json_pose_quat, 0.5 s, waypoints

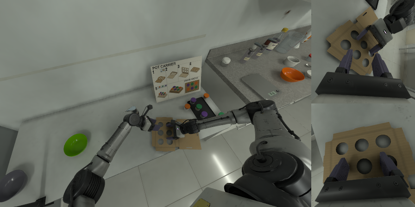R 347 -261 32, 48 60 -64, 78 -62 0, 81. L 419 -198 117, -41 -65 -64, -89 13 44, 52. Base. Camera 215 -42 788, 42 -32 -85, -61 -79 0
{"right": {"position": [0.347, -0.261, 0.032], "rotation": [0.183, -0.815, -0.396, -0.382], "gripper": 0.081}, "left": {"position": [0.419, -0.198, 0.117], "rotation": [0.418, 0.652, -0.626, 0.085], "gripper": 0.052}, "base": [0.000, 0.000, 0.000]}

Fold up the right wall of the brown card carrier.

{"right": {"position": [0.308, -0.243, 0.034], "rotation": [0.251, -0.729, -0.539, -0.339], "gripper": 0.070}, "left": {"position": [0.419, -0.201, 0.087], "rotation": [0.418, 0.652, -0.627, 0.085]}}
